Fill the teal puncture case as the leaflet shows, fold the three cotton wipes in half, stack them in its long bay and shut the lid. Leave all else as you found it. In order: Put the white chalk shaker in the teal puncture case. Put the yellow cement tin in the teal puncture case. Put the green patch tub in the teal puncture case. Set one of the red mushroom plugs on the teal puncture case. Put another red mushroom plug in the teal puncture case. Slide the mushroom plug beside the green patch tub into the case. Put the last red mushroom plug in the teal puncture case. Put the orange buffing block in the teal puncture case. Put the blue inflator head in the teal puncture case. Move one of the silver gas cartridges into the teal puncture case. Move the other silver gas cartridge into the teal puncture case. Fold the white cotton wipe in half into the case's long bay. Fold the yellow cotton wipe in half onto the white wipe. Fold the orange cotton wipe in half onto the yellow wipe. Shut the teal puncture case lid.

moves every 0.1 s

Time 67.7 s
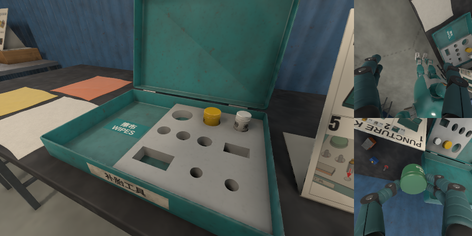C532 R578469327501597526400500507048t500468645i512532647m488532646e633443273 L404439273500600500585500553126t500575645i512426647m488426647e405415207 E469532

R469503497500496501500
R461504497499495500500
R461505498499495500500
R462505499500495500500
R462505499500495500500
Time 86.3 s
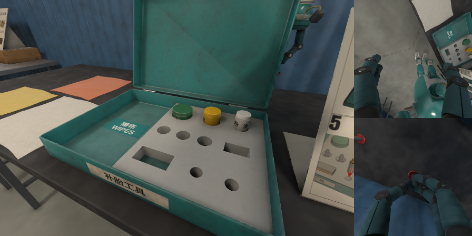C532 R591521382500600500401500488000t500491644i512510646m488505645e603451310 L404439273500600500585500553126t500575645i512426647m488426647e405415207 E469532

R510466487502500500500
R512468485503500500500
R514468483503500500500
R514468483503500500500
R514469482503500500500
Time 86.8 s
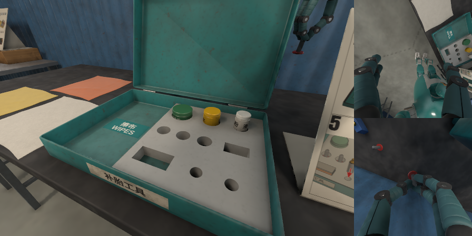C532 R598504373500600506401500488000t500491644i512510646m488505645e615443298 L404439273500600500585500553126t500575645i512426647m488426647e405415208 E469532

R512470481502500501500
R509471480502500501500
R506473479503500500500
R501475476503500500500
R497477474502499500500
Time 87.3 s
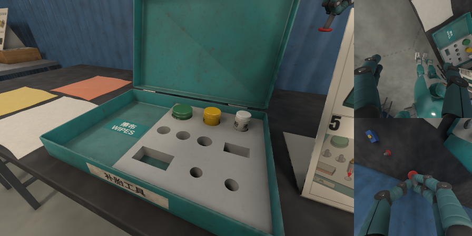C532 R601488362499599512401500488000t500491644i512510646m488505645e625441286 L404439273500600500585500553126t500575645i512426647m488426647e405415208 E469532

R492479473502499500500
R489481471503499500500
R486482470503499501500
R484484469502499501500
R483484468502499501500e509506486
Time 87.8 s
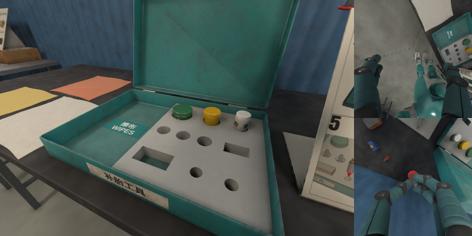C532 R594478346498598517401500486000t500491644i512510646m488505645e632442275 L404439273500600500585500553126t500575645i512426647m488426647e405415208 E469532

R483484468502499501500t500505498i500495498m500498499
R482485470502499501500t500506498i500494498m500497499
R481488472502500500500i500493498m500496499
R477490476502499500500t500504499i500495499m500498500
R474492479i500495498
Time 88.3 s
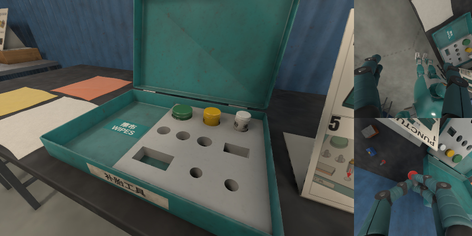C532 R583472331497597522401501485000t500492645i512510647m488504646e635444270 L404439273500600500585500553126t500575645i512426647m488426647e405415208 E469532

R471496483499498500500
R472498486t500505498i500494498m500498499
R482500492499498500500
R494500497
hold
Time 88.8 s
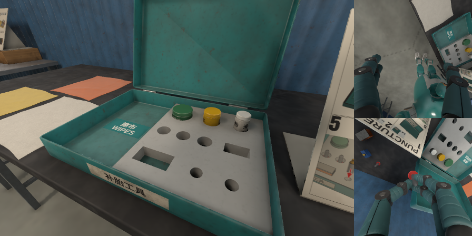C532 R573471325497598521402501482000t500492645i512510647m488504646e632442274 L404439273500600500585500553126t500575645i512426647m488426647e405415207 E469532

hold
R484502497499499501500
R468504494498498500500
R462504493498498499500
R461504493499497500500
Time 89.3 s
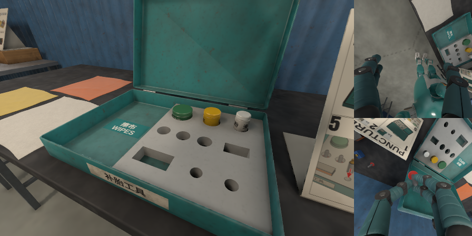C532 R560472323497598519402501479000t500492645i512510647m488504646e628439281 L403439273500600500585500553126t500575645i512426647m488426647e405415207 E469532

R462505493499497500500
R463505493498498500500
R462504493498498500500
R462504493498497500500e474489521
R462505493498497500500
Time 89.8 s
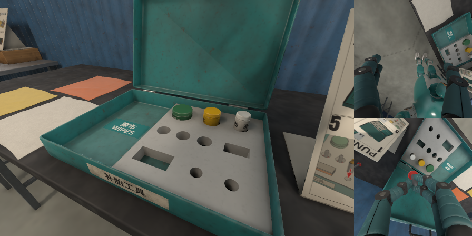C532 R539475319497599515403501475000t500492645i512510647m488504646e615434294 L403439273500600500585500553126t500575645i512426647m488426647e405415207 E469532

R463506494499497501500
R466510495499497500500
R468513497498498500500
R469517499497498501500
R471520501496498501500
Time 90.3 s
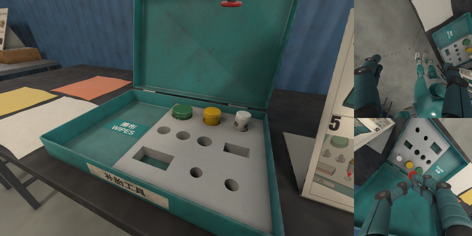C532 R521482317496599511405499470000t500492645i512510647m488504646e599431305 L404439273500600500585500553126t500575645i512426647m488426647e405415207 E469532

R473524502496497501500
R476527503496497502500
R477530505496498502500
R477530506495498501500
R477530506495498501500e479509511
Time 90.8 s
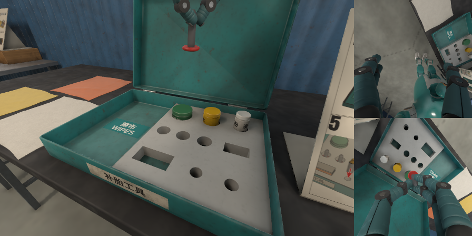C532 R508497319494600502406495466000t500492645i512510647m488504646e587436312 L404439273500600500585500553126t500575645i512426647m488426647e405415207 E469532

R477531505496498501500
R479531505496497501500
R481532505496497501500
R484532504497498502500
R488534503498499501500
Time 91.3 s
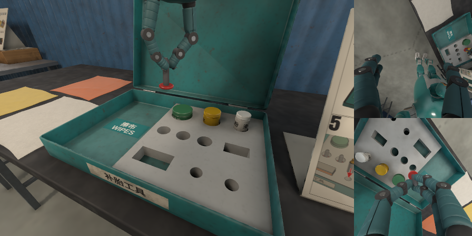C532 R497515321492600495407491463000t500492645i512510647m488504646e576444318 L404439273500600500585500553126t500575645i512426647m488426647e405415207 E469532

R492536502
R495537501e492515504
R498538500e494515504
R500536500e496516503
R500529500e497514503
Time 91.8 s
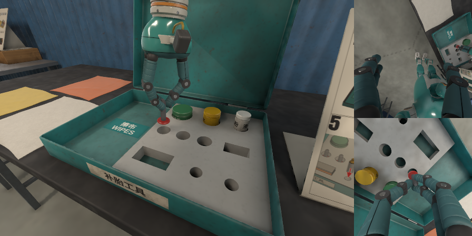C532 R496535321493600494408491463000t500492645i512510647m488504646e571454320 L403439273500600500585500553126t500575645i512426647m488426647e405415208 E469532

R499517501e498508501
R500510500e499505501
R500502500
hold
hold
hold
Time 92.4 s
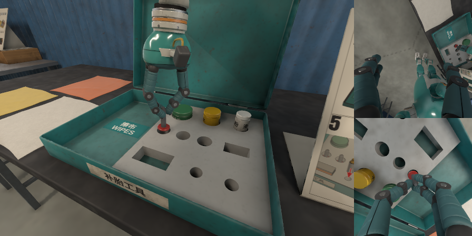C532 R496539321492600495408491463000t500492645i512510647m488504646e571456321 L404439273500600500585500553126t500575645i512426647m488426647e405415207 E469532

hold
R500501500
R500503500
R499504500
R499504500
R500504500
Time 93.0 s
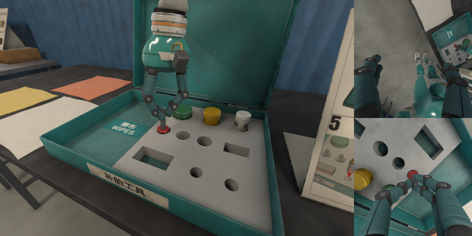C532 R495540321492600495408491463000t500492645i512510647m488504646e570457321 L404439273500600500585500553126t500575645i512426647m488426647e405415207 E469532

R501505500
R500505500
R500504500
R500504500
R500505500
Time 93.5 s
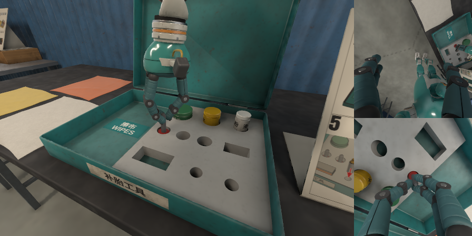C532 R495543321492600495408491463000t500492645i512510647m488504646e570458321 L404439273500600500585500553126t500575645i512426647m488426647e405415207 E469532

R500505500
R500504500
R500504500
R500504499
R500504499
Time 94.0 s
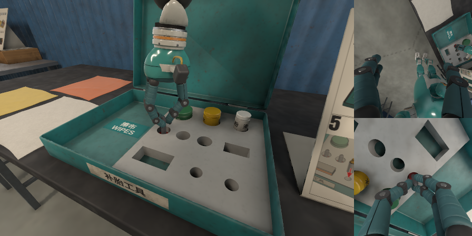C532 R495545321492600495408491463000t500492645i512510647m488504646e570459321 L404439273500600500585500553126t500575645i512426647m488426647e405415207 E469532

R500504500
R500505500
R500505500
R500503500
hold
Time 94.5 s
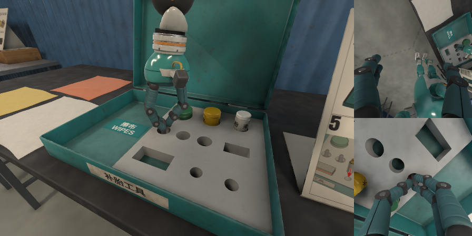C532 R495547321492600495408491463000t500492645i512510647m488504646e569461321 L404439273500600500585500553126t500575645i512426647m488426647e405415207 E469532

R500500500t500506498m500497499
hold
Ri500493497
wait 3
Ri500494498
Rt500500499i500499499m500503500
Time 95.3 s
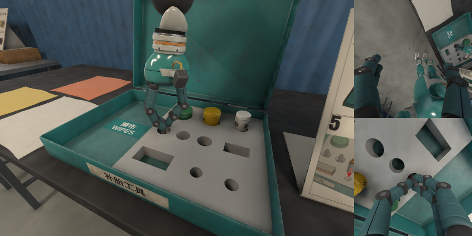C532 R495547321492600495408491463000t500492645i512510647m488504646e569461321 L404439273500600500585500553126t500575645i512426647m488426647e405415208 E469532

Rt500491500i500507500m500512501
Rt500485501i500512500m500517501
Rt500486501i500512500m500517501
Ri500509500m500515501
Ri500506499m500512500
